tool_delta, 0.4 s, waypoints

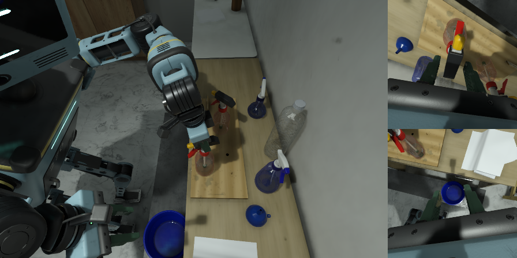R -158 453 85, 46 87 19, 39 0 -92, 44. L 7 515 326, 23 97 4, -22 2 98, 46. Base. Camera 720, -4 81 58, 100 5 0

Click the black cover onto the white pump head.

R500500500 L495501480500500500500 B500500500
